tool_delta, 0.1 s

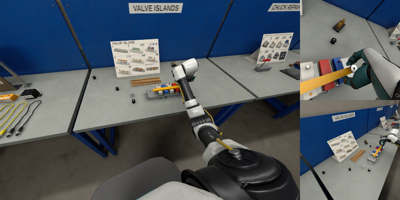R 263 473 592, 0 100 1, 53 -1 85, 34, tips 15 25 124, 23 69 125, 9 78 127, -10 40 66, -21 39 60. Base. Head -23 46. Camera 571, 1 75 67, 100 -2 0

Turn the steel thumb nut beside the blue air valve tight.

R472503501501499501496t500500500i500500500m498490498r500500499l500500500 B500500500
